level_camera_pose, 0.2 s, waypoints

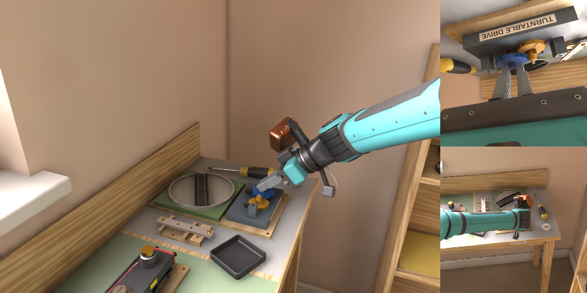R 103 427 708, -67 68 30, -41 0 -91, 12. Camera 494, 0 42 91, 100 1 0
R526607427433568530459500409012

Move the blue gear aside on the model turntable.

R526602427433567530459500409007
